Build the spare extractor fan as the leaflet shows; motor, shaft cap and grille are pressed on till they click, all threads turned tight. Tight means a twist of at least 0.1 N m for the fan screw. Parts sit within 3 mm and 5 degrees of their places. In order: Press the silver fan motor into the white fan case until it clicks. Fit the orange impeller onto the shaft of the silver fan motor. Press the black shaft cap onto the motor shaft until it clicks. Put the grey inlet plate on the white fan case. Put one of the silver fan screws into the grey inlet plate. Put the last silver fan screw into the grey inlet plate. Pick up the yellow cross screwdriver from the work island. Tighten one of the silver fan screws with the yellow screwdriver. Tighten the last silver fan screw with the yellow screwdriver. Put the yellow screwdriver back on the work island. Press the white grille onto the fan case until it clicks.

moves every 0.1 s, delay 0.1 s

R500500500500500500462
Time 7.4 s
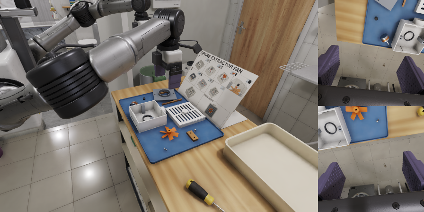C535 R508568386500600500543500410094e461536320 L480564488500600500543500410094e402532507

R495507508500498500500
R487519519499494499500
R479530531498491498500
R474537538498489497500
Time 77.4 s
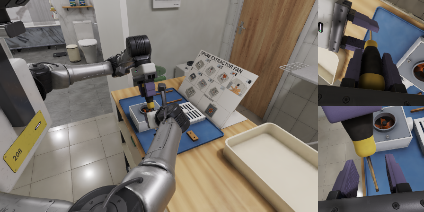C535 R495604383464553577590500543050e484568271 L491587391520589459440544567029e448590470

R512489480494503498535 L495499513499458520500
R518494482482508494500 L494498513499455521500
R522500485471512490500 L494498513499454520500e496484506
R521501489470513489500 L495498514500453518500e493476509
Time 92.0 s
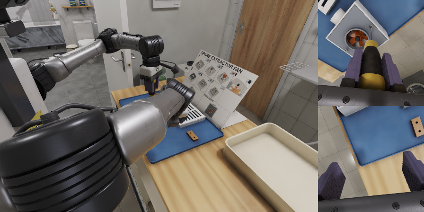C535 R507601371488586549597500523094e478538278 L493593416500600500442499419029e440559477

L500503499501561500500
L500503500500561500500
L499503500500561500500
L499503500500561499500e500505501
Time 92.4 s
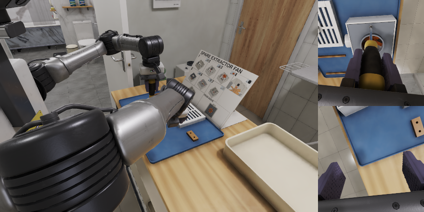C535 R507601371488586549597500523094e478538278 L493594416499600500400499492029e441561477

L499503500500561499500
L499503501500561500500
L500503501500561500500e500505501
L500503500500561500500
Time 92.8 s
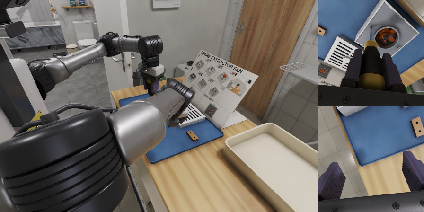C535 R507601371488586549597500523094e478538278 L493594416500600500429500571029e441564477

L499504500500561499500
L499503500500557499500
L500499501500537500500e500500500
L500495500500511500500
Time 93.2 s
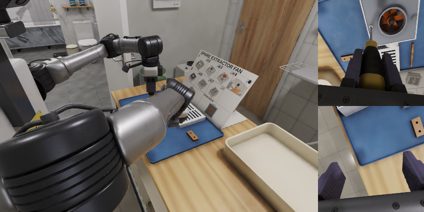C535 R507601371488586549597500523094e478538278 L493594416500600500506500600029e441566477

L500494500500479500500
L500497500500455500500
L500500499500443500500e499495500
L500500499500441500500
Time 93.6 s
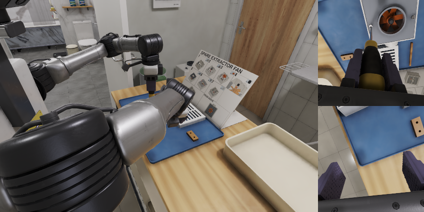C535 R507601371488586549597500523094e478538278 L493592416500600500486500599029e441564477

L501499500500440500500
L501499500500440500500e499495500
L501500499500440500500
L501500500500441500500e498492500
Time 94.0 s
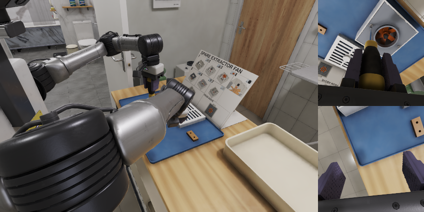C535 R507601371488586549597500523094e478538278 L493592416500600500415500553029e441562477

L501500500500441500500
L501500501500440500500
L501500500499440500500e498494500
L500499500499440500500
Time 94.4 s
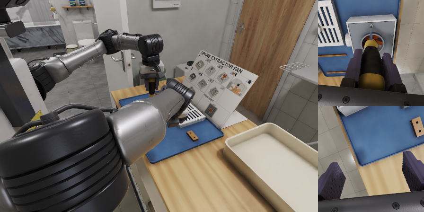C535 R507601371488586549597500523094e478538278 L493592416500600500405500470029e440560476

L500499501500440500500
L500500501500440500500
L501500501500440500500e498493500
L500500501500440500500
